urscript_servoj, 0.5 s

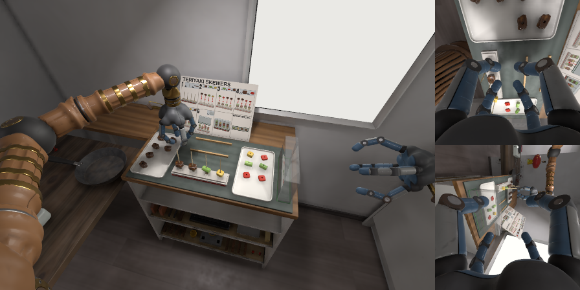R joints 87 50 -67 99 122 -95 -22, 561 -392 260, 12 94 -33, 73 14 67, 112, tips 0 -66 179, 66 0 179, 0 66 178, -66 0 178. L joints 45 81 -85 93 81 -95 -98, 733 251 165, -1 0 -100, 82 58 -1, 47, tips 0 33 179, 33 0 179, 0 -33 179, -33 0 179. Torso joints 352. Base. Head 7 45. Camera 117 9 759, 70 9 -71, 12 -99 0
servoj([1.5183, 0.8798, -1.1756, 1.7317, 2.1290, -1.6557, -0.3895]) # right
rq_move(109) # right
set_thumb([0.000, -0.066, 0.179]) # right
set_index([0.066, 0.000, 0.179]) # right
set_middle([0.000, 0.066, 0.178]) # right
set_ring([-0.066, 0.000, 0.178]) # right
servoj([0.7930, 1.4091, -1.4916, 1.6296, 1.4177, -1.6582, -1.7042]) # left
rq_move(194) # left
set_thumb([0.000, 0.033, 0.179]) # left
set_index([0.033, 0.000, 0.179]) # left
set_middle([0.000, -0.033, 0.179]) # left
set_ring([-0.033, 0.000, 0.179]) # left
set_torso([0.352])
set_base([0.000, 0.000, 0.0000])
set_head([0.1213, 0.7788])

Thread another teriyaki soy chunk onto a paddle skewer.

servoj([1.5180, 0.8805, -1.1750, 1.7320, 2.1300, -1.6559, -0.3888]) # right
set_thumb([0.000, -0.065, 0.179]) # right
set_index([0.066, 0.000, 0.178]) # right
servoj([0.8008, 1.4045, -1.5221, 1.3992, 1.4007, -1.5878, -2.1254]) # left
rq_move(193) # left
set_thumb([0.000, 0.034, 0.179]) # left
set_base([0.000, 0.000, -0.0001])
